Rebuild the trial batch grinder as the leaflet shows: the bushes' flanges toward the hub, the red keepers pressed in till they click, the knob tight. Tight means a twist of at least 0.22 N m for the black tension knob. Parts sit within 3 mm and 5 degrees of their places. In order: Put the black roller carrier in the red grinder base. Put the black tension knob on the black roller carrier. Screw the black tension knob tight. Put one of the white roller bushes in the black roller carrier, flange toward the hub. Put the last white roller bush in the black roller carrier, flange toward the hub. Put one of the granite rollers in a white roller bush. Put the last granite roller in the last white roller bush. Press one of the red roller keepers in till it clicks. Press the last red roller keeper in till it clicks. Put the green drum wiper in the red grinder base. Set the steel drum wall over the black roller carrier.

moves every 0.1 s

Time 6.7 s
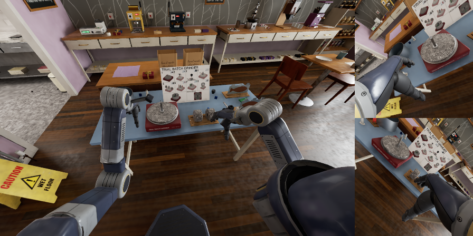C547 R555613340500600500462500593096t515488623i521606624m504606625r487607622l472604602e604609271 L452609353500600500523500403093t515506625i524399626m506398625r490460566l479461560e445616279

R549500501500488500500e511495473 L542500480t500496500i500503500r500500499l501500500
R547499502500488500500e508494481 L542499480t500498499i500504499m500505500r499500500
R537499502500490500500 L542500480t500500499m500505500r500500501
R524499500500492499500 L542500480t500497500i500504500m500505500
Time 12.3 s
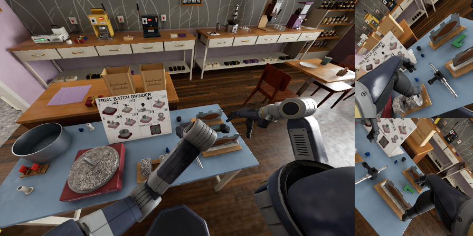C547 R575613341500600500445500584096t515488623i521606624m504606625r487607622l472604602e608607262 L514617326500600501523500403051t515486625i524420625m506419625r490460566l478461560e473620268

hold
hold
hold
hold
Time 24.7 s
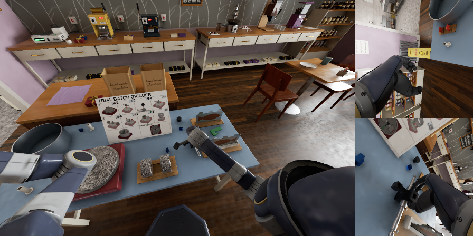C547 R525654350529595510469500595027t515524624i523566625m506566625r490543556l478542551e579626275 L345585257482585450591495459051t515486625i524420625m506419625r490460566l478461560e417601284

L494484563516517519500e499527477
L507489569517520514500e500526476
L520496572518522509500e501524475
L533503574518524503500e503522474
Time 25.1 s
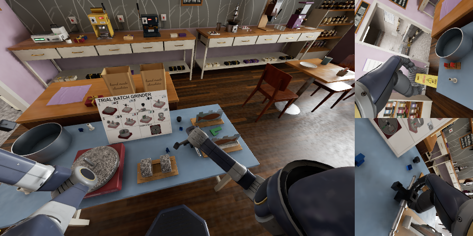C547 R525654350529595510469500595027t515524624i523566625m506566625r490543556l478542550e579626275 L346581289452586481574527438051t515486625i524420625m506419625r490460566l478461560e417612274

L544508571516526498500e502519475
L545503559514527497500e494512477
L533487542511525500500e479501481
L520473527507523504500e466489482
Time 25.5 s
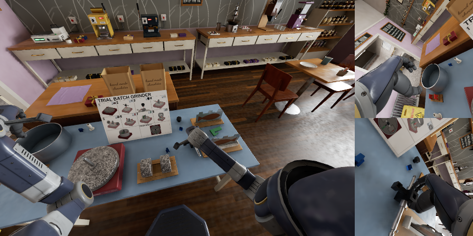C547 R525654350529595510469500595027t515524624i523566625m506566625r490543556l478542551e579626275 L363581317453587516547540421051t515486625i524420625m506419625r490460566l478461560e414617264

L514472518504522505500e461484480
L514479511501520505500e462483476
L516487506498519504500e465482473
L516495502496518502500e469482470
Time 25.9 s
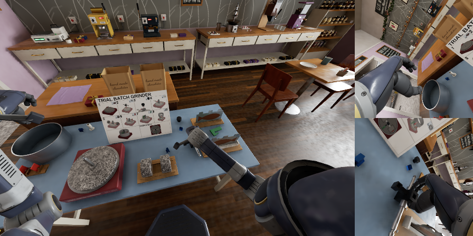C547 R525654350529595510469500595027t515524624i523566625m506566625r490543556l478542551e579626275 L371572324454583531517543411051t515486625i524420625m506419625r490460566l478461560e398610254

L515503497494516500500e472482467
L514509492492514498500e475481466
L513514488490513497500e478481465
L511518485490511495500e482482465
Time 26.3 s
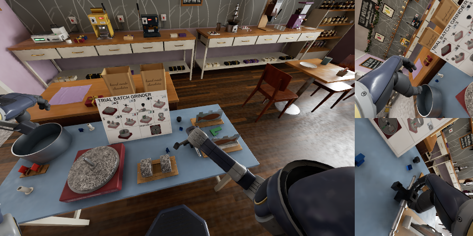C547 R525654350529595510469500595027t515524624i523566625m506566625r490543556l478542550e579626275 L378577322463588530498531405051t515486625i524420625m506419625r490460566l478461560e387602239

L509520482490509493500e486483466
L509520480490507492500e489483467
L509520479490506492500e492484469
L508520478490505492500e495485472
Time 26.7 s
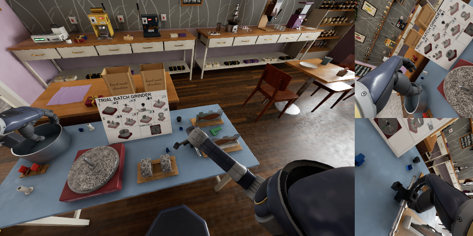C547 R525654350529595510469500595027t515524624i523566625m506566625r490543556l478542551e579626275 L383587314477595519489517402051t515486625i524420625m506419625r490460566l478461560e383595224

L507518478491503491500e497487474
L507516480492502491500e498487477
L506514481492501492500e498487480
L506512483493501492500e499489483
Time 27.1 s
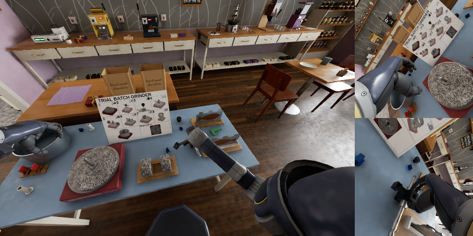C547 R525654351529595510469500595027t515524624i523566625m506566625r490543556l478542551e579626275 L386595305490599507487506401051t515486625i524420625m506419625r490460566l478461560e382590213

L505509485495500493500e501493485
L504507488496500495500e501495488
L504505491497500496500e500495492
L503503493498500497500e500497495
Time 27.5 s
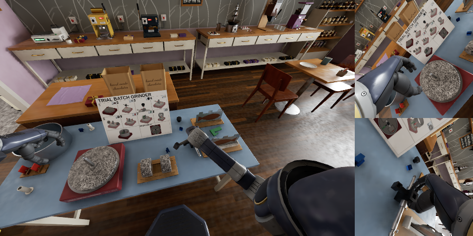C547 R525654351529595510469500595027t515524624i523566625m506566625r490543556l478542551e579626275 L388599300499600501488501401051t515486625i524420625m506419625r490460566l478461560e383587208

Le500499498
hold
hold
R501494499t501523493
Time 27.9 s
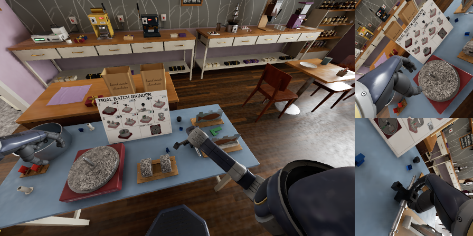C547 R525654350529595510469500595027t515524624i523566625m506566625r490543556l478542551e579626275 L388599299500600500487500401051t515486625i524420625m506419625r490460566l478461560e383587207

R500487499
R497477499501499500500
R491470496500497500500e501491521
R477472491500493500500e497490526
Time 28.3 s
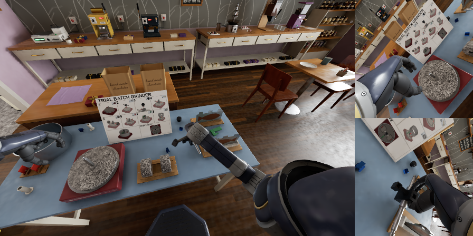C547 R522644350529595511465500594027t514524624i523566625m506566625r490543556l478542550e579624280 L388599299500600500487500401051t515486625i524420625m506419625r490460566l478461560e383587207

R463478487500489500500e490492528
R457482485500487500500e485492528
R455483484500487500500e482491528
R455484484500487500500e479490528
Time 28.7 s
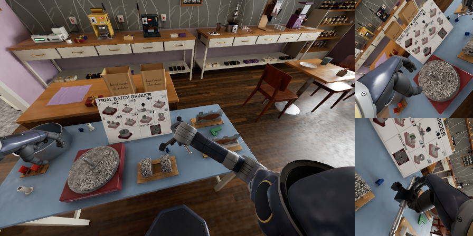C547 R503636343527595516448500585027t514524624i523566625m506566625r490543556l478542550e573620293 L388599299500600500487500401051t515486625i524420625m506419625r490460566l478461560e383587207

R456484484500487500500e477489528
R456483484500486501500e475487526
R456483484500486501500e472486524
R456484484500487500500e470485523
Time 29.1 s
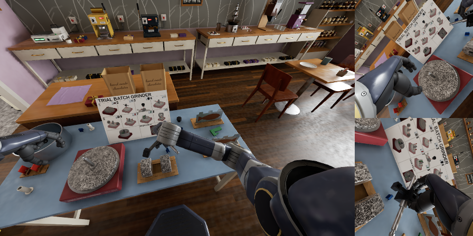C547 R482629336523595522431500572027t514524624i523566625m506566625r490543556l478542550e562614304 L388599299500600500487500401051t515486625i524420625m506419625r490460566l478461560e383587207

R456484484500487500500e469484521
R456483485500486501500
R457483485500485501500
R457483484500485501500
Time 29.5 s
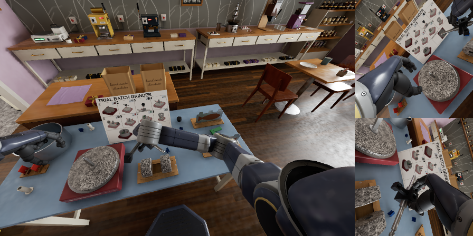C547 R462623330518595526417500556027t514524624i523566625m506566625r490543556l478542550e547607312 L389599299500600500488500401051t515486625i524420625m506419625r490460566l478461560e383587207

R457483484500485501500
R456483484500485501500e468480509
R456483485500485501500e469479507
R457483485500485501500e469480503
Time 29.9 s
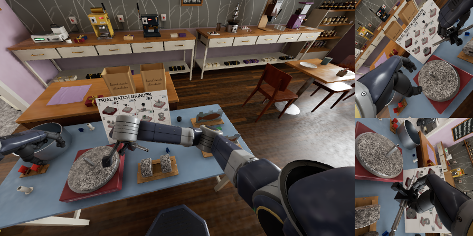C547 R442616323511595529406500535027t514524624i523566625m506566625r490543556l478542550e533599315 L389599299500600500488500401051t515486625i524420625m506419625r490460566l478461560e383587207

R457483485500485500500e468480500
R457483485500485500500e468480498
R457483485500484501500e469480496
R457483485500484501500e469480493
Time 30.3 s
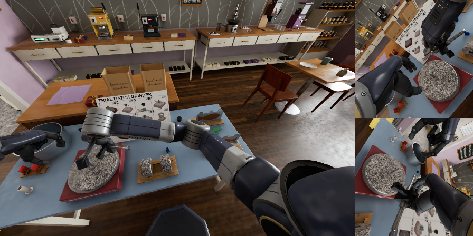C547 R422609316505595530401501512027t514524624i523566625m506566625r490543556l478542550e518589314 L389599299500600500488500401051t515486625i524420625m506419625r490460566l478461560e383587207

R457483485500485501500e469479490
R457483485500485501500e469478487
R458484486500484501500e469478484
R462490487500485501500e472482482
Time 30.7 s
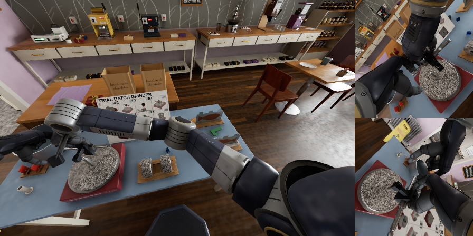C547 R404603311499595530401502490026t515522624i523564625m505563625r490543556l478542550e504580309 L387599299499600500490500401049t515486625i520425625m506419625r490460566l478461560e383587207

R465494486500485502500e476486481 Li502496500
R476501487501487502500t502527493e484493486 Li505492501
R486506488501491501500 Li508488501
R492506488 Li510485501
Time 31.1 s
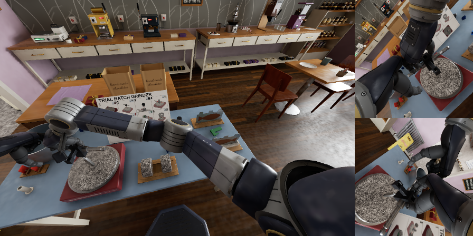C547 R397605310489595529403496477026t520518625i522561624m505557625r490543556l478542550e501579306 L384600297501600500495500400047t515486625i516430625m506419625r490460566l478461560e384588206

Li512483500
Li513481500
Li515480500
Li516479499
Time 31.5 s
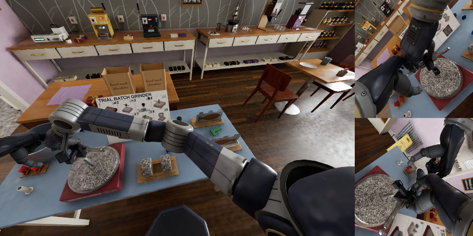C547 R397605310488595528403495477026t520518625i522561624m505556624r490543556l478542550e502581306 L384600297501600500495500400048t515486625i517427625m506419625r490460566l478461560e384588205

R491502486503496493500 Li517479499
R489503485504494491500 Li518478498m500501500
R486505482505492487500 Li520478498
R483507478505490485500 Li521477498
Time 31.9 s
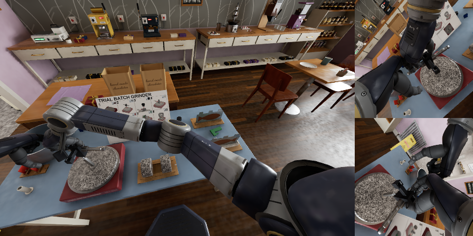C547 R396606310492595530404500472026t521518625i522561624m504555624r490543556l478542550e499578305 L383601296501600499497499400049t515486625i517426625m506419625r490460566l478461560e384588205

R481510476506488484500 Li523477497
R502498499500500500500 L502499499500500500500i525476497
R505491496 L503497499i527478497
hold
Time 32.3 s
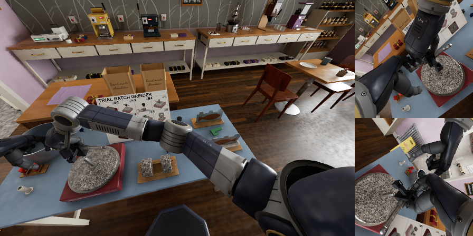C547 R397606312488595528404497471026t520519625i522562624m505558624r490543556l478542550e501580305 L380601296503600498503498400056t515486625i529412625m506419625r490460566l478461560e385588204

L511499502i513491497
R495499493 Li511492498
Li510493498
L509499502i509495499
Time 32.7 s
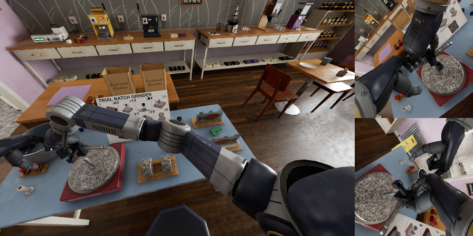C547 R396606312491595529404500471026t520519625i522562624m505558624r490543556l478542550e500578305 L380601296502600498502498400055t515486625i529413625m506420625r490460566l478461560e385588204

L507498500i508496499
L501498498i507496499
L493499495i505497500
L482499491i503498500
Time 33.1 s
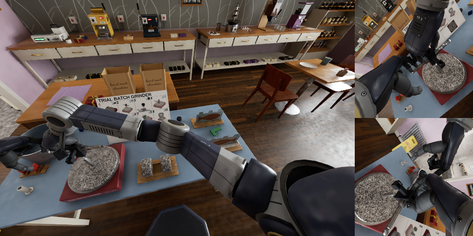C547 R395606310491595529404500471027t518522625i523564625m506563625r490543556l478542550e498578304 L376601294502600498499498400056t515486625i533412625m506420625r490460566l478461560e385588203

Rt500526493m500492496 L472499488i500499500
L463499485i494505500
Rt502524493i499488496m500489495 L459499484i492507500e498492497
L458499483i493506500e497490498
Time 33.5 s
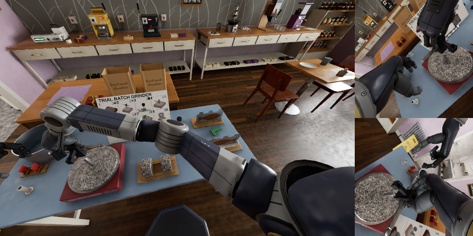C547 R395606310492595530404502471027t518523625i523565625m506563625r490543556l478542550e498577303 L359601288502600498498498400053t515486625i526417625m506420625r490460566l478461560e385587202

L458499483i496504500e496491501
L459499484e494490504
L461499485e494489505
R502498499 L471498488
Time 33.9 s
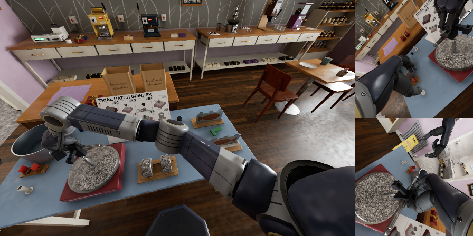C547 R395606311493595530404502471027t518523625i523565625m506563624r490543556l478542550e498577304 L341601281502600498498498400052t515486625i524420625m506420625r490460566l478461560e383582203

Rt503524493i498487496 L483498492
L493499496
L499499498
hold
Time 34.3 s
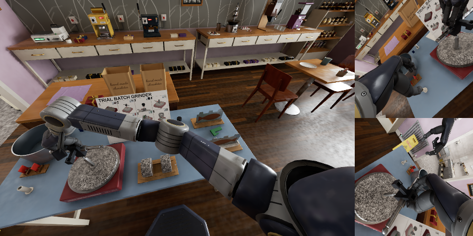C547 R396606311493595530404502471026t520523625i523565625m506563624r490543556l478542550e498577304 L338601280502600498497498400052t515486625i524420625m506420625r490460566l478461560e382581204

hold
hold
R500498496500498498500
R499497493499495496500
R498497492499494495500
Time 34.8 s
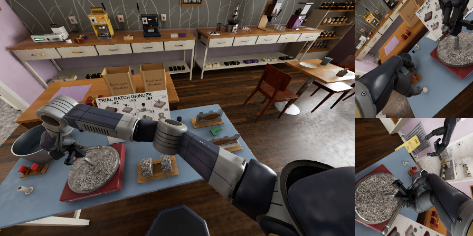C547 R395606309495596529406504467026t520523625i523565625m506563624r490543556l478542550e496575302 L338601280501600498498498400052t515486625i524420625m506420625r490460566l478461560e382581204

R499497493499495496500
R500497495
R502498498500499499500
hold
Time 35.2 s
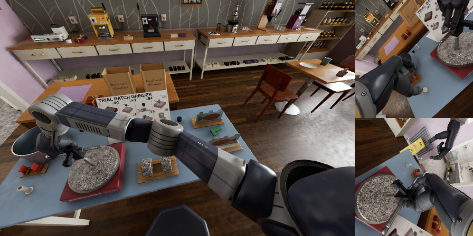C547 R394606308497596528408508463026t520523625i523565625m506563624r490543556l478542550e494573300 L338601280501600498498498400052t515486625i524420625m506420625r490460566l478461560e382581204

R502498499
hold
R501501499500501500500
R502504499500503500500
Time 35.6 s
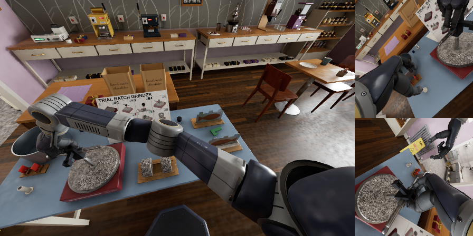C547 R394606308498596528407508464026t520523625i523565625m506563624r490543556l478542550e493572299 L338601280501600498498498400052t515486625i524420625m506420625r490460566l478461560e382581204

R502509499
R502514499500502501500
R502519499
R502523499
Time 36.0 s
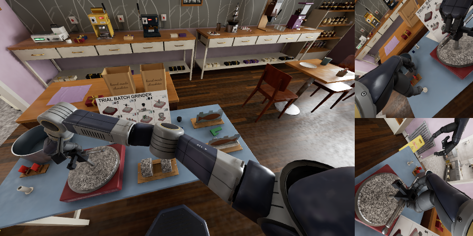C547 R394614308498596528406508466026t520523625i523565625m506563624r490543556l478542550e494577299 L338601280501600498498498400052t515486625i524420625m506420625r490460566l478461560e382581204

R502530499
R502536499
R502533498
R502525499
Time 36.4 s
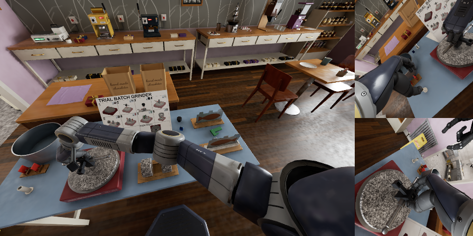C547 R394629308498596528406508466026t520523625i523565625m506563624r490543556l478542550e496584298 L338601280501600498498498400052t515486625i524420625m506420625r490460566l478461560e382581204

R501515499
R501506499m500491496
hold
R502499498
hold
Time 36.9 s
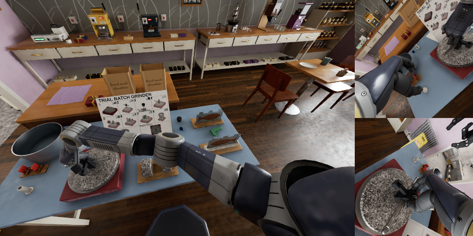C547 R394632308498596528406508466026t520523625i523565625m506563624r490543556l478542550e496585297 L338601280501600498498498400052t515486625i524420625m506420625r490460566l478461560e382581204

hold
R502500499t501518496i499489497m499493498
Rt500506499i500496499m500498499
Rt500499500i500501500m500501500
Rt500498500i500502500m500502500
Rt500497500i500503500m500503500
Rt500496500i500504500m500504500
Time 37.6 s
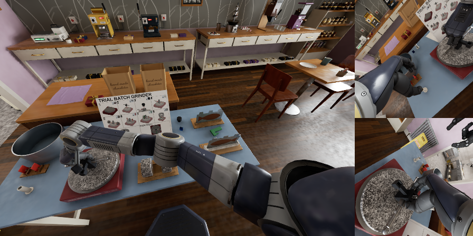C547 R394632308498596528406508466033t520519625i523568625m506566624r490543556l478542550e496586297 L338601280501600498498498400052t515486625i524420625m506420625r490460566l478461560e382581204

Rt498494499i500509500m500511500r500498504l500498504
Rt497497499i500508500l500499503
Rt496499499m500507500r500498507l501498505
Rt497501500m500503501l501499503
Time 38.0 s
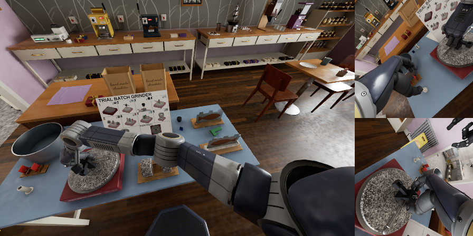C547 R394632308498596528406508466046t516516624i523576625m506576625r490540562l478540555e496586297 L338601280501600498498498400052t515486625i524420625m506420625r490460566l478461560e382581204

R501498499r500500504
R501493499r500500502l500500502
R502487499r500500502
R502476500r500500502l500500502
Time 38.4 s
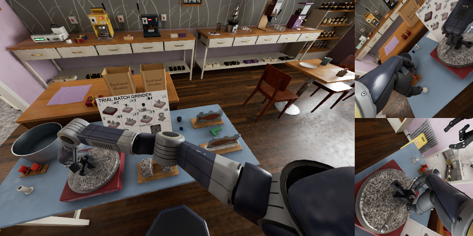C547 R394628308498596528406508466046t515516624i523577625m506577626r490540565l478539558e496585297 L338601280501600498498498400052t515486625i524420625m506420625r490460566l478461560e382581204

R503465500500501500500e497482506
R505455502500502500500l501500501
R508450505500503500500i501501500l501500501
R509448505499504500500
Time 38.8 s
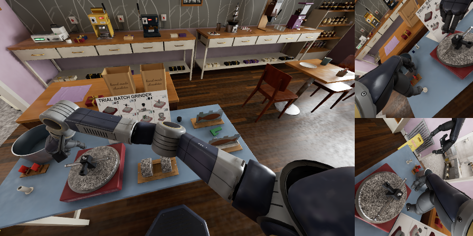C547 R396609310499596528405508469046t515516624i524577625m506577626r490541566l479539559e496577301 L338601280501600498498498400052t515486625i524420625m506420625r490460566l478461560e382581204

R509448506499504500500
R509448506499504500500
R511448507499505499500t500499500m500501500
R517452512499507500500e502472507
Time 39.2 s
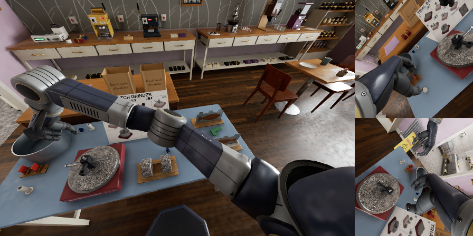C547 R400586313501597526403507476047t515516624i524578625m506578626r490540566l479539559e495565303 L338601280501600498498498400052t515486625i524420625m506420625r490460566l478461560e382581204

R523458517499510500500i500501500e510478512
R532469525498513500500
R537480530498515501500m500501500
R540491533498516501500
